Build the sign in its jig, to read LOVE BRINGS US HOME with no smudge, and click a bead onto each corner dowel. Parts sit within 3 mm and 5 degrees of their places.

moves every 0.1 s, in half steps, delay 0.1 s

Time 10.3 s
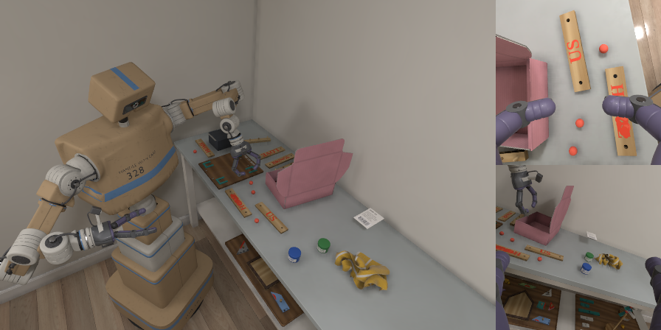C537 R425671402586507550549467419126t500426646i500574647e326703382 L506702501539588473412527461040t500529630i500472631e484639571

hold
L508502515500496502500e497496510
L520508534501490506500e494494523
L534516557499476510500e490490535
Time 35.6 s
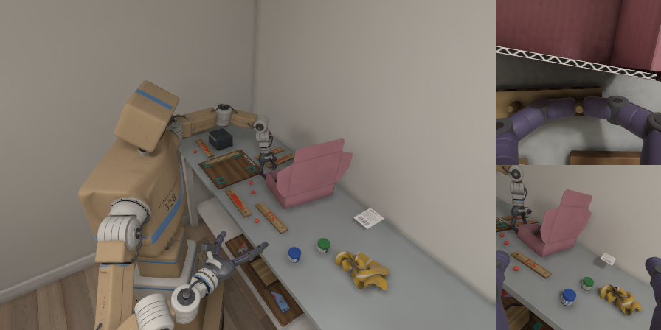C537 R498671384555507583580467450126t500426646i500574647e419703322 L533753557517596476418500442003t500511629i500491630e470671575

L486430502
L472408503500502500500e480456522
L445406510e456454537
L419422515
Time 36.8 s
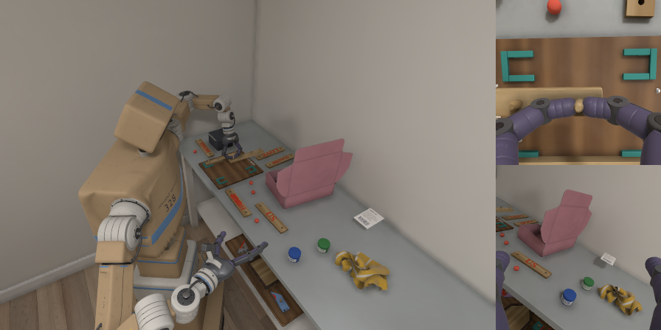C537 R498671384555507583580467450126t500426646i500574647e419703322 L482732566517596476417501445003t500511629i500491630e423664596

L394512520e394472486
L409510516e411458480
L435506511e438460481
L460504506e466470486
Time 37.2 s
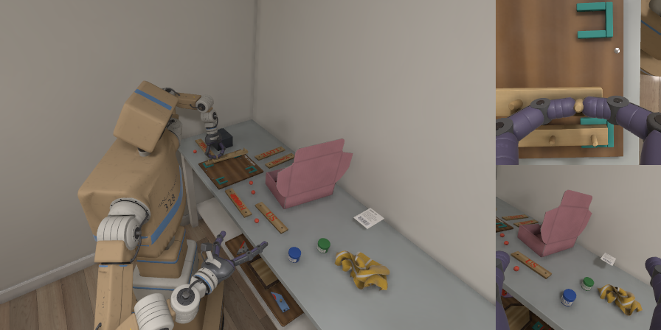C537 R498671384555507583580467450126t500426646i500574647e419703322 L461735570516596475416500446003t500511629i500491630e399660594

L482500504e487484493
hold
hold
L498498498
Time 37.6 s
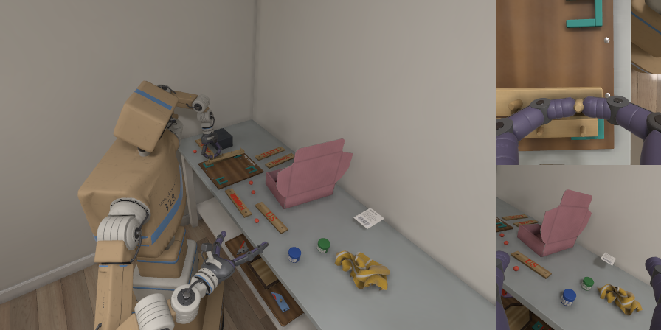C537 R498671384555507583580467450126t500426646i500574647e419703322 L458735571516596475416500446003t500511629i500491630e394656592

hold
L503504490504500502500
L508510483508500503500
L512516477515500506500
L513522474521498510500e572502516
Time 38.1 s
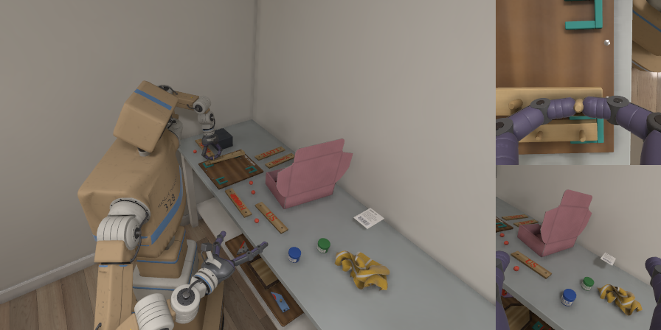C537 R498671384555507583580467450126t500426646i500574647e419703322 L458737569514596478416500446003t500511629i500491630e397656593

L511526475523498510500e582502515
L510530477519498508500e578512512
L506530485
L503528492
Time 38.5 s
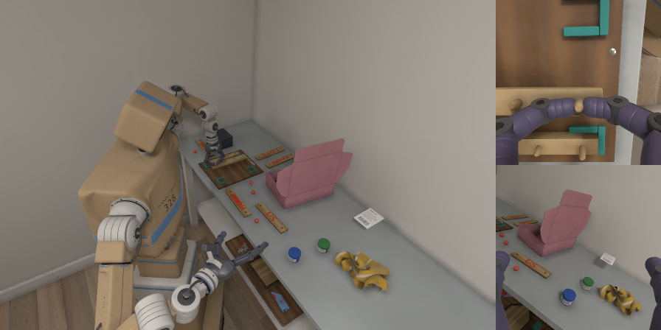C537 R498671384555507583580467450126t500426646i500574647e419703322 L461743564508599493416502445003t500511629i500491630e413657596

L500518496500500500500
L498512498
hold
hold
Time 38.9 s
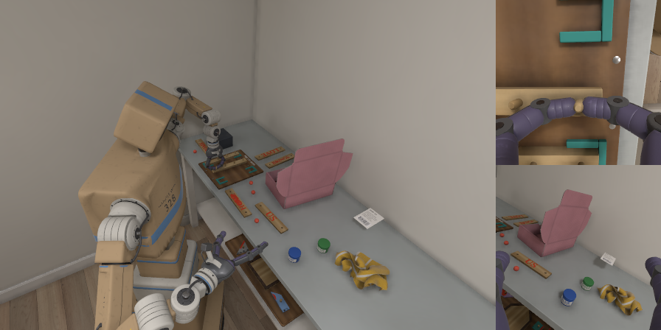C537 R498671384555507583580467450126t500426646i500574647e419703322 L462748563507600494417502445003t500511629i500491630e417659596

hold
Lt500494497i500510494
L498496500t500500501i500501500
Lt500502500i500498500
L498494500t500504500i500496500
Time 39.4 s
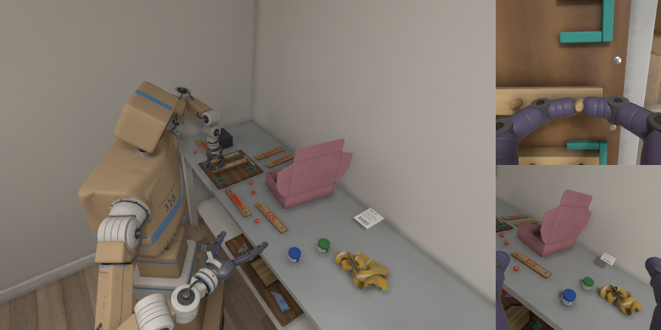C537 R498671384555507583580467450126t500426646i500574647e419703322 L462748563507600494416502445004t500511630i500491631e417659596

Lt500509499i500490499
Lt500507500i500491500
hold
hold
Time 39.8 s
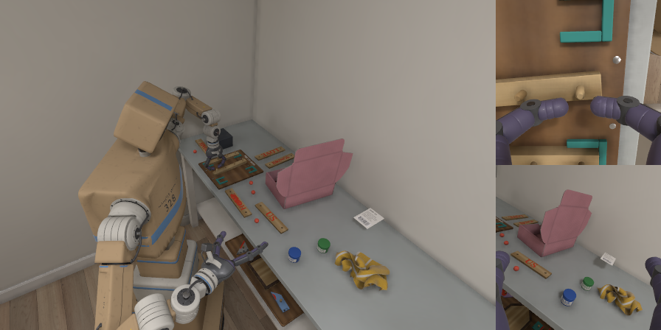C537 R498671384555507583580467450126t500426646i500574647e419703322 L462748563507600494416502445020t500519629i500483630e417659596

L498482500t500504500i500495500
L498460502t500509502i500491501
L503430512t500509501i500492500e486480498
L513410525t500506500i500494500e489470495
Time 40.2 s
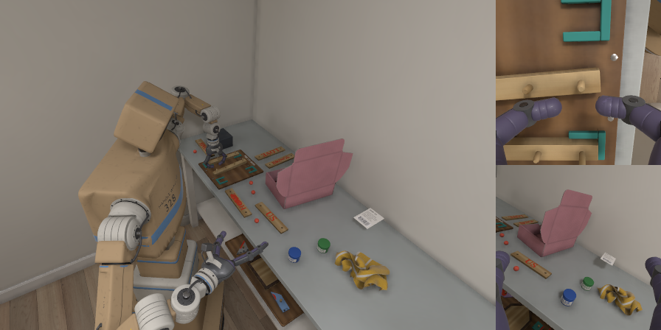C537 R498671384555507583580467450126t500426646i500574647e419703322 L462742564507600494416502445032t500525631i500476631e416658596

L529416547502504500500t500502499e500470496
L541440564508510497500e511468495
L536468554519528492500e511466495
L526486537529546489500e507460493
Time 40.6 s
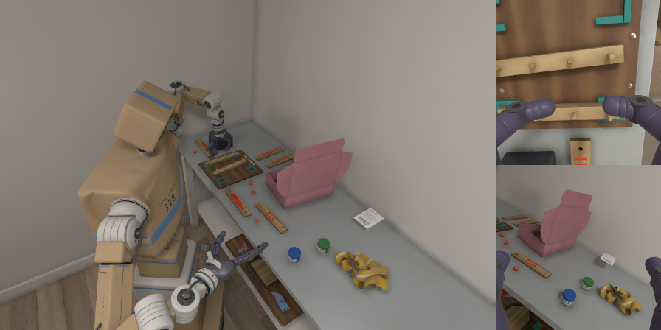C537 R498671384555507583580467450126t500426646i500574647e419703322 L469727575509600497413506450040t500529630i500472631e415651595

L519494526533558488500e507456489
L514498521531564493500e507452487
L514498519528566499500e510452485
L516498516525570503500e513462487
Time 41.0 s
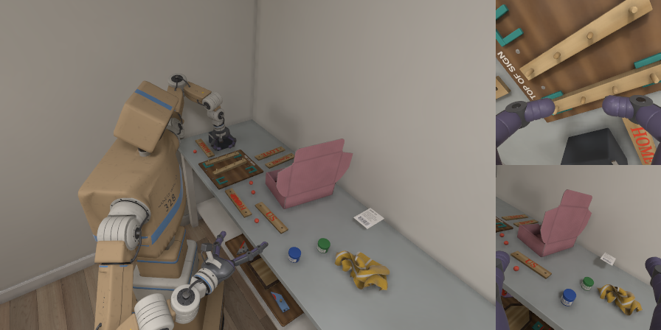C537 R498671384555507583580467450126t500426646i500574647e419703322 L474726581517597514402518495040t500529630i500472631e416642593

L515500504519572506500e511486495
L511500491515570508500
L504502479513572509500
L497504474513570507500
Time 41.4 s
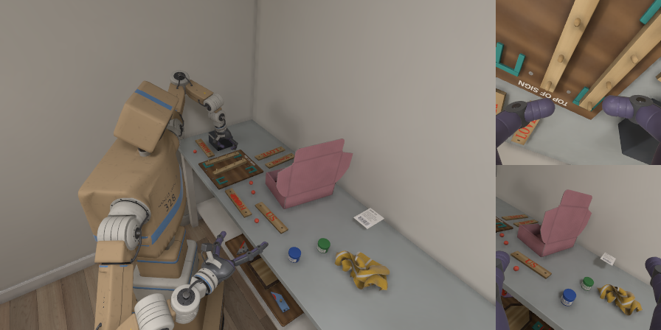C537 R498671384555507583580467450126t500426646i500574647e419703322 L477726581521596517413510549040t500529630i500472631e419638591

L493510475515562504500
L493516477512552503500
L494520483508536501500
L497520492506516499500
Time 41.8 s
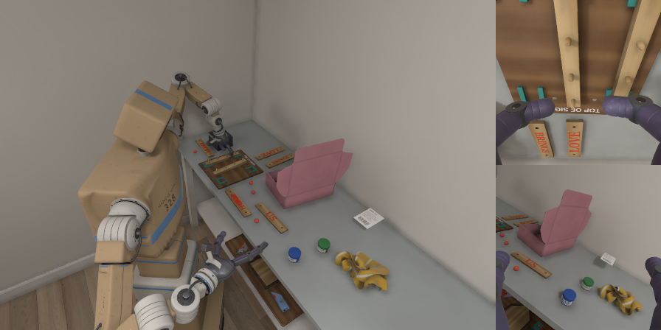C537 R498671384555507583580467450126t500426646i500574647e419703322 L476729575525595516442501582040t500529630i500472631e420640592

L498512496502506500500
L498502500500502500500
hold
hold
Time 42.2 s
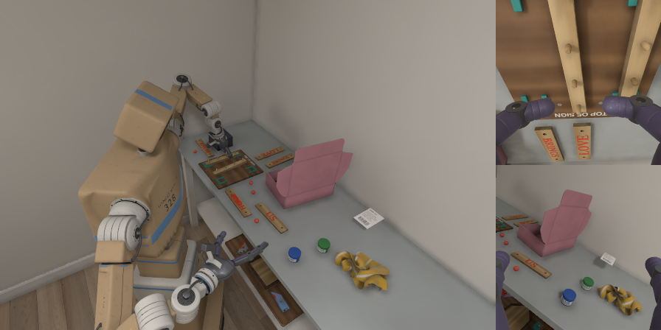C537 R498671384555507583580467450126t500426646i500574647e419703322 L476732575526595517447500585040t500529630i500472631e421642593

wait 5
L502510500500498500500
L506526499500496500500
L512548499500492500500
L514562498500488500500
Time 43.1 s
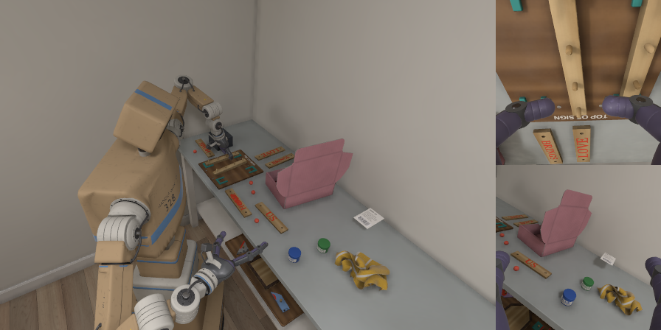C537 R498671384555507583580467450126t500426646i500574647e419703322 L477735575526595517445500584040t500529630i500472631e423645594

L510562501
L506554501
L504542502
L502532502
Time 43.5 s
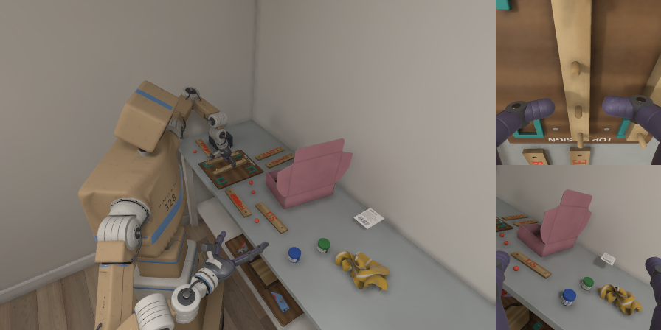C537 R498671384555507583580467450126t500426646i500574647e419703322 L480748575524595518441500581040t500529630i500472631e428661596

L500522502
L500512502
hold
hold
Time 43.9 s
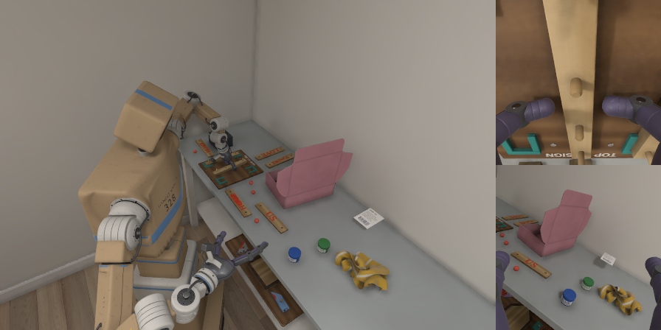C537 R498671384555507583580467450126t500426646i500574647e419703322 L481754575525595518441500581040t500529630i500472631e428665596

hold
hold
Lt500493500i500505500
hold
Li500505500
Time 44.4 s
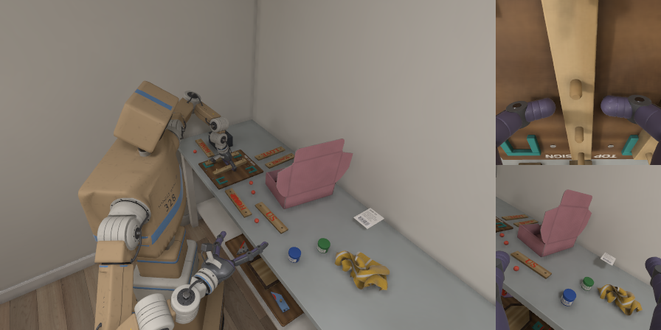C537 R498671384555507583580467450126t500426646i500574647e419703322 L481754575525595518441500581035t500526630i500474631e428665596

Li500505500
Lt500499500i500505500
Lt500499500i500505500
Lt500498500i500505500
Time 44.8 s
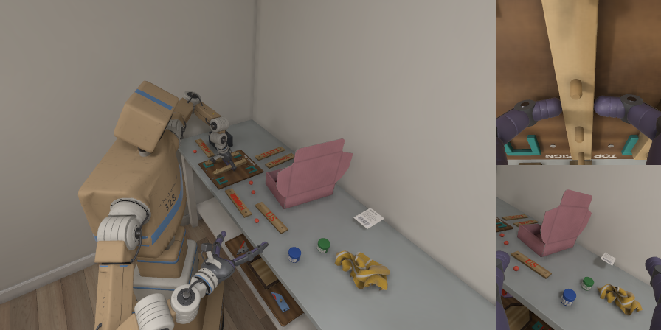C537 R498671384555507583580467450126t500426646i500574647e419703322 L481754575525595518441500581025t500521630i500480631e428665596

Lt500497500i500501500
Lt500497498i500506497
Lt500493495i500514492
Lt500489493i500520488
Li500518490
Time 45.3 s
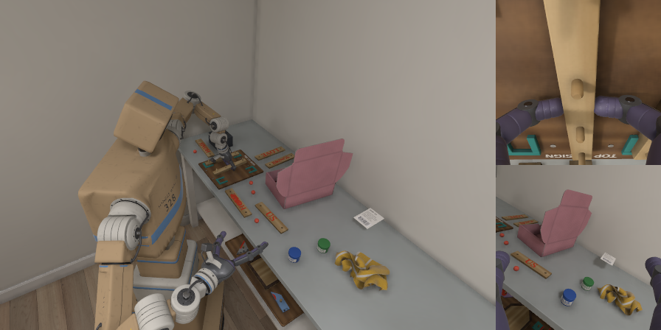C537 R498671384555507583580467450126t500426646i500574647e419703322 L481754575525595518441500581022t500520629i500482630e428665596

Lt500488494i500519490
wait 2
L498480500t500488494
L500456502
L505422506
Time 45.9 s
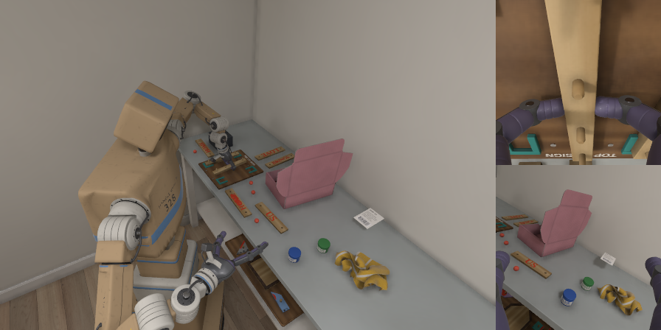C537 R498671384555507583580467450126t500426646i500574647e419703322 L481753575525595518441500581020t500520629i500483630e428664596

L511396513e491416493
L530396531500502500500e498388480
L548416537500506502500e508410479
L535452490500508500500e526450481
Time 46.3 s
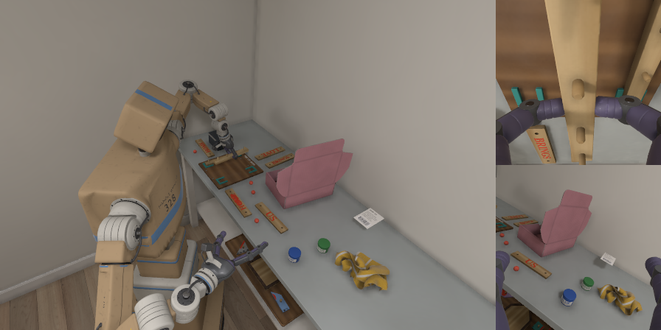C537 R498671384555507583580467450126t500426646i500574647e419703322 L484734579525595518441500581020t500520629i500483630e427647594

L507490437500508500500e544466481
L489528423500506500500
L483554437500504500500
L486552467
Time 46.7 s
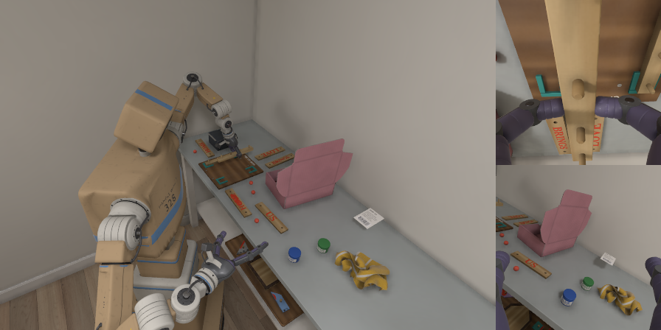C537 R498671384555507583580467450126t500426646i500574647e419703322 L488731570525595518446499584020t500520629i500483630e436638589

L493536489
L496516498
hold
hold
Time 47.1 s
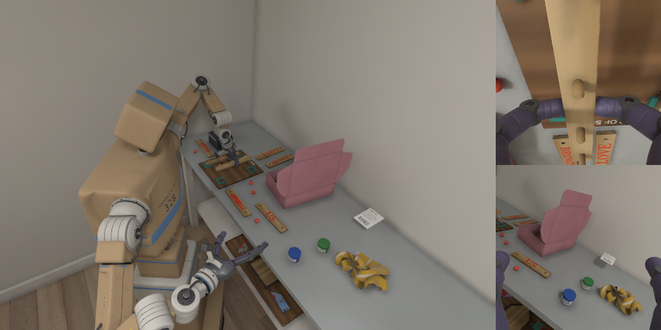C537 R498671384555507583580467450126t500426646i500574647e419703322 L487740566525595517446499584020t500520629i500483630e443640588

L510506485505500506500
L523522467509500513500
L522542463507502513500
L511552475505500506500
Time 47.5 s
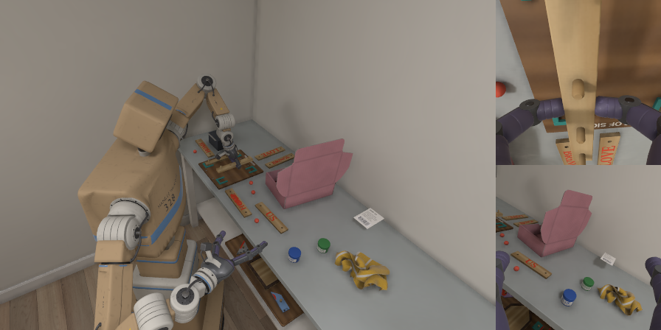C537 R498671384555507583580467450126t500426646i500574647e419703322 L489742563521596521446493584020t500520629i500483630e455637581

L501542490
L498526498500500500500
L498512502
L498506502
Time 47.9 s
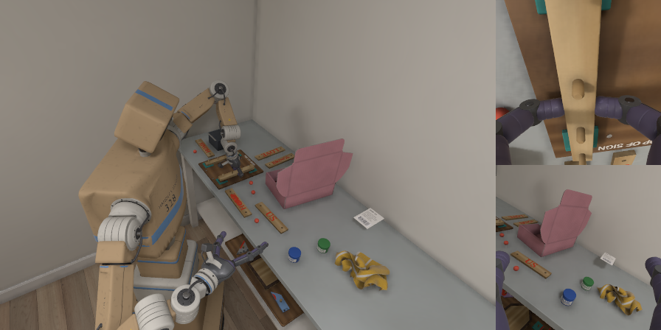C537 R498671384555507583580467450126t500426646i500574647e419703322 L491752559518596523447490584020t500520629i500483630e466641574

L500502502
L504500504
L502500502500500498500
L500502500501500494500
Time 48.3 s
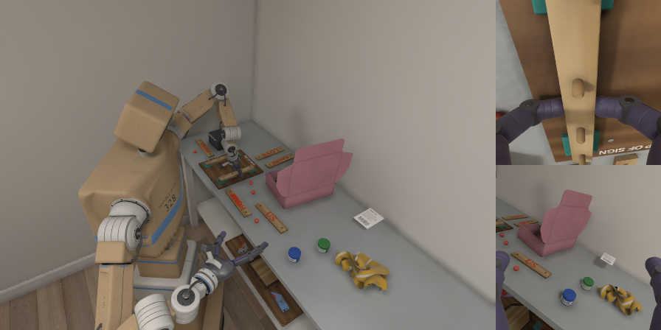C537 R498671384555507583580467450126t500426646i500574647e419703322 L491753560518596523447490584020t500520629i500483630e466642574

L502502498
L502500498
L502500500493500495500
L500500502485500490500
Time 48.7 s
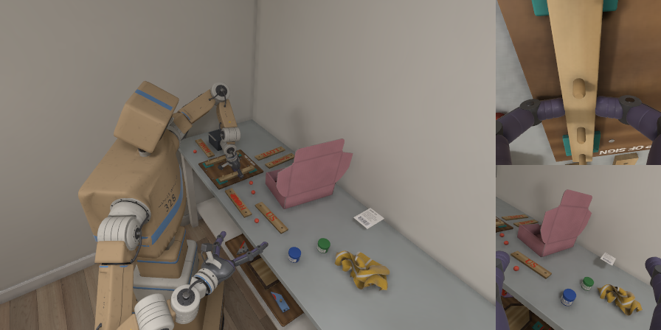C537 R498671384555507583580467450126t500426646i500574647e419703322 L491754559520595524446490584020t500520629i500483630e467643574

L498502502487500491500
L496502502493500495500
L498500502
hold
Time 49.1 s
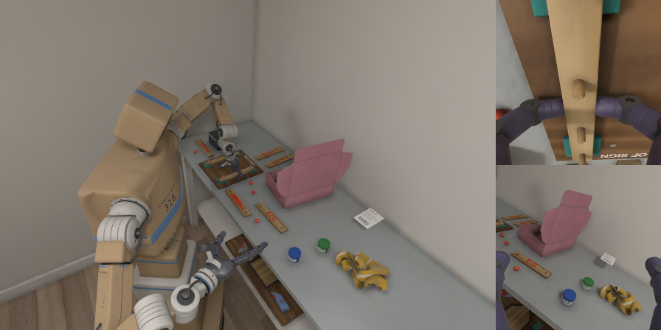C537 R498671384555507583580467450126t500426646i500574647e419703322 L491754559525595516446500584020t500520629i500483630e459646581

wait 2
Lt500494497i500510495
Lt500501500i500501500
L498496502t500502500i500498500
Lt500504500i500496500
L498496500t500509500i500490500
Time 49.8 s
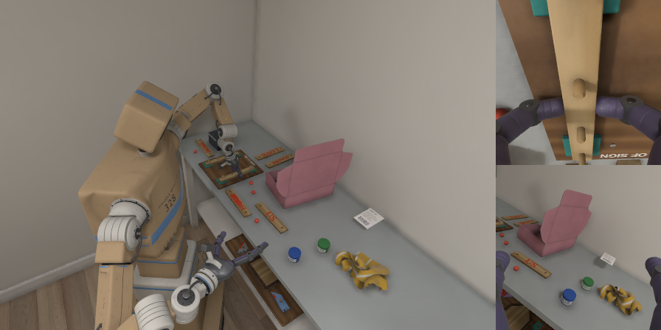C537 R498671384555507583580467450126t500426646i500574647e419703322 L491754560525595516446500584023t500522629i500482630e458646582

Lt500509501i500489500
Lt500504500i500492500
Li500497500
L498496500t500504502i500491506
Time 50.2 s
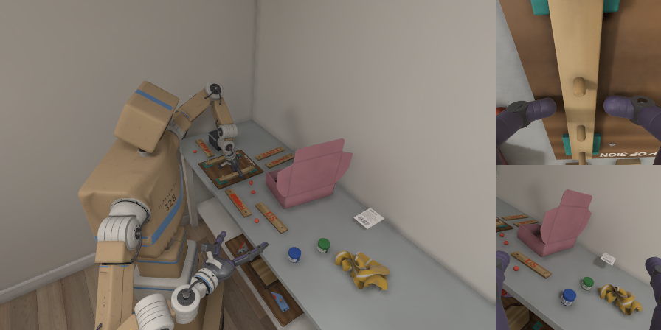C537 R498671384555507583580467450126t500426646i500574647e419703322 L491754560525595516446500584042t500530630i500472630e458646582

L496482500t500509511i500485515
L492462503t500527516i500472515
L487432507t500525513
L479410514
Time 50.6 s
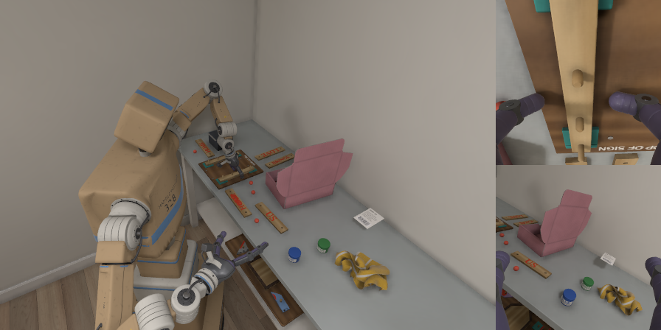C537 R498671384555507583580467450126t500426646i500574647e419703322 L491750560525595516446500584067t500540640i500456643e456643583

L469412532
L463424544i500498500e398514541
L460440553502500504500e407526534
L456460561507500505500e421498515
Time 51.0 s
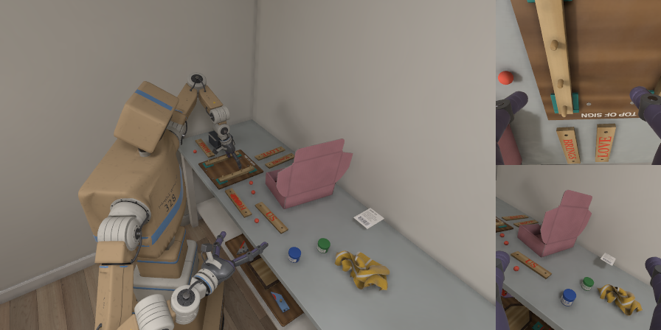C537 R498671384555507584580467450126t500426646i500574647e419703322 L485732566526595515446501584099t500558646i500443647e436640590

L451472570509500505500e425458492
L446480580509498507500e426448484
L440484591511498509500
L436492596509500509500
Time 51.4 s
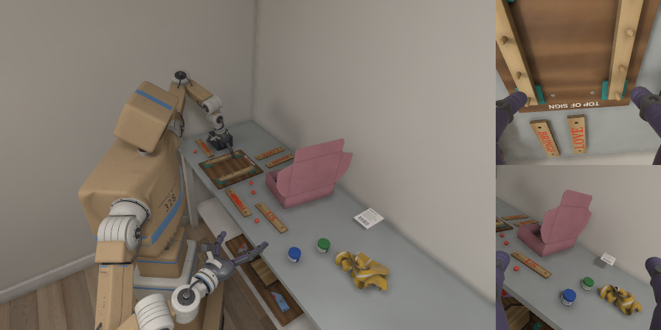C537 R498671384555507584580467450126t500426646i500574647e419703322 L475726580522595520447495584100t500558646i500442647e418635590

L434496598507500509500
L433500602503500508500
L434504600496500504500
L434508598492500503500
